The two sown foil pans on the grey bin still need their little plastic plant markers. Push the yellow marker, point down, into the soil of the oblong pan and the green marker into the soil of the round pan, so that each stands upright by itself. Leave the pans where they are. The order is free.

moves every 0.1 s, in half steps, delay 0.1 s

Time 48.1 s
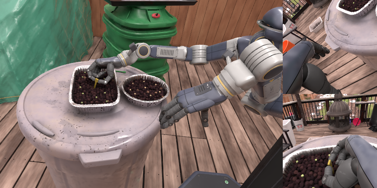C537 R466612408468567433405475520003t517533607i519557609m507544574r490541566l479539560e581596462 L539593343500600500600500495096t515512623i521394624m504394625r487393622l472396602e610591374

Rt501511493i502489492m500500497r500500497l501500497
Rt502516490i503485489
Rt502515491m500500497r500500497l501501497
Rt502517491i504483490m500500497r500500497l501500497
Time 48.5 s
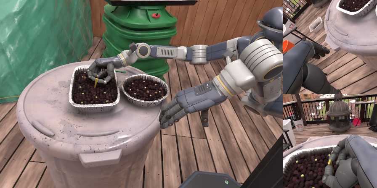C537 R466612408468567433405475520002t518534606i519557608m507544571r490540563l479539557e581596462 L539593343500600500600500495096t515512623i521394624m504394625r487393622l472396602e610591374

Rm500500497l500500498
Rm500500497r500500497l500500498
hold
Rm500500497r500501497l500501498
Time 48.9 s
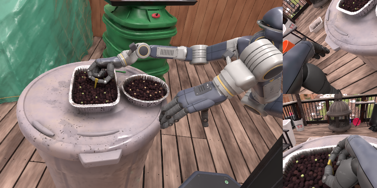C537 R466612408468567433405475520002t518534607i518557608m507544567r490540559l479540554e581596462 L539593343500600500600500495096t515512623i521394624m504394625r487393622l472396602e610591374

R503496497
R505488496m500500497r500501498l500501498
R508476498
R510468497e500484513
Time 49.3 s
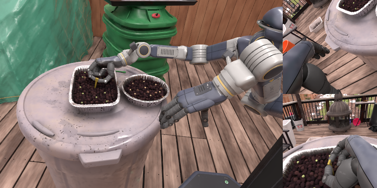C537 R466610408468567433405475520002t518534607i518557608m507544564r490541557l478541552e581596463 L539593343500600500600500495096t515512623i521394624m504394625r487393622l472396602e610591374

R511464497m500501498r499501499l500501499e500482513
R511464495e499484511
R509466495
R508480498
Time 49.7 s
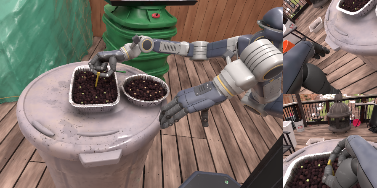C537 R468602408468567433405475520002t518534607i518557609m507545562r490542556l478542551e581592466 L539593343500600500600500495096t515512623i521394624m504394625r487393622l472396602e610591374

hold
R501498498
hold
hold
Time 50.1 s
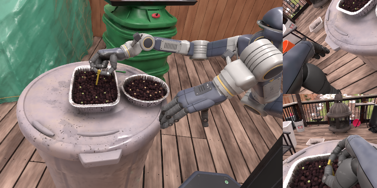C537 R468602408468567433405475520002t518534607i518557609m507545562r490542556l478542551e581592466 L539593343500600500600500495096t515512623i521394624m504394625r487393622l472396602e610591374

hold
R500498500499500498500
R493494512498500488500
R487490525496502478500
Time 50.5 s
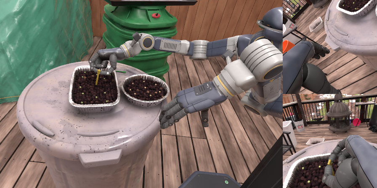C537 R468602409471567432404479520002t518534607i518557609m507545562r490542556l478542551e580590466 L539593343500600500600500495096t515512623i521394624m504394625r487393622l472396602e610591374

R482496530494502475500
R485506525494502475500
R492514515497502484500
R499518504
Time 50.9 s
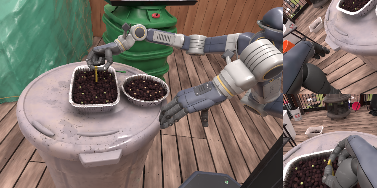C537 R465604415481569430403496522002t518534607i518557609m507545562r490542556l478542551e575585465 L539593343500600500600500495096t515512623i521394624m504394625r487393622l472396602e610591374

R502520499
R501522498
R501522498e501506498
R501520498
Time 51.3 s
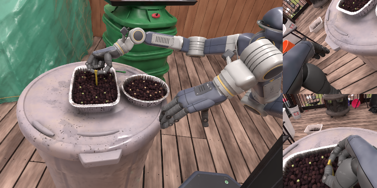C537 R464609415481569430403496523002t518534607i518557609m507545562r490542556l478542551e575587464 L539593343500600500600500495096t515512623i521394624m504394625r487393622l472396602e610591374

R502520499
R503522497
R503522497t501517491i504483488r500501499
R502520499
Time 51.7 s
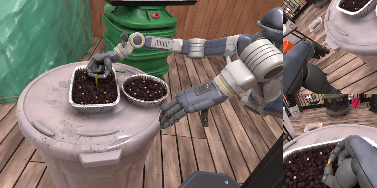C537 R465613415481569430403496523002t518534607i518557608m507545562r490542556l478542551e576590463 L539593343500600500600500495096t515512623i521394624m504394625r487393622l472396602e610591374

hold
R501500498
R501494498
R503490497
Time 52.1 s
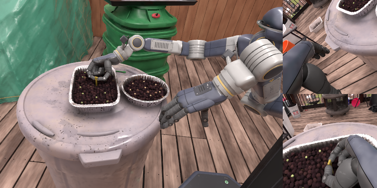C537 R464615415481569430403496523002t518534607i518557608m507545562r490543556l478542551e576591463 L539593343500600500600500495096t515512623i521394624m504394625r487393622l472396602e610591374

hold
hold
hold
hold
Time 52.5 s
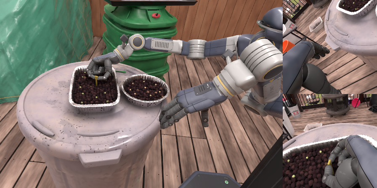C537 R465614415481569430403496523002t518534607i518557608m507545562r490543556l478542551e576590463 L539593343500600500600500495096t515512623i521394624m504394625r487393622l472396602e610591374

hold
hold
Rt500509496i502491495
Rt501500500i500499500
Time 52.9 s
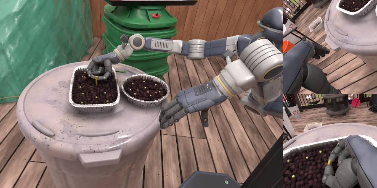C537 R465614415481569430403496523002t518534607i518557609m507545562r490543556l478542551e576590463 L539593343500600500600500495096t515512623i521394624m504394625r487393622l472396602e610591374

Rt500498500i500501500
Rt500496501i499503500
Rt500496500i500504499
Rt500493500i499510499m500499503r500499502l500499501
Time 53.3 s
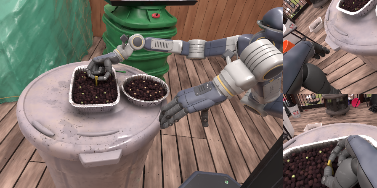C537 R465614415481569430403496523007t518530607i518560609m507545562r490543556l478542551e576590463 L539593343500600500600500495096t515512623i521394624m504394625r487393622l472396602e610591374

Rt499490499i499514499m500498507r500498506l501497503
Rt499492500m500498507r500499504l500499504
Rt499495500i499506500m500500506r500497504l500499503
Rt499499500m500501505r500499505l501499505
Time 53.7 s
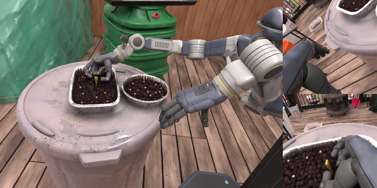C537 R465614415481569430403496523023t517520607i517573608m507543570r490541560l478540554e576590463 L539593343500600500600500495096t515512623i521394624m504394625r487393622l472396602e610591374

hold
Rm499500503l501500504
Rr500500502
Rm500500501r500500501
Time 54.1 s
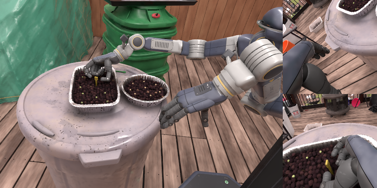C537 R465614415481569430403496523023t516520607i517573608m506543574r490540566l479539559e576590463 L539593343500600500600500495096t515512623i521394624m504394625r487393622l472396602e610591374

hold
hold
hold
hold
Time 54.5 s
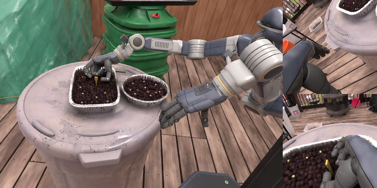C537 R465614415481569430403496523023t516520607i517573608m506544574r490540566l479539560e576590463 L539593343500600500600500495096t515512623i521394624m504394625r487393622l472396602e610591374

hold
hold
hold
hold
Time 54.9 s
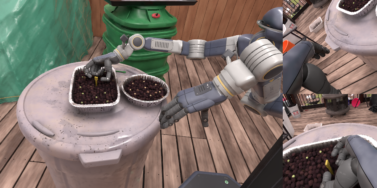C537 R465614415481569430403496523023t516520607i517573608m506544574r490540566l479539560e576590463 L539593343500600500600500495096t515512623i521394624m504394625r487393622l472396602e610591374

hold
hold
hold
hold
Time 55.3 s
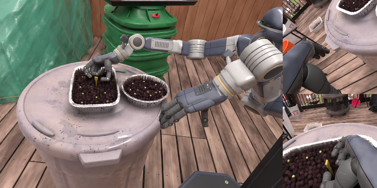C537 R465614415481569430403496523023t516520607i517573608m506544574r490540566l479539560e576590463 L539593343500600500600500495096t515512623i521394624m504394625r487393622l472396602e610591374

hold
hold
hold
hold
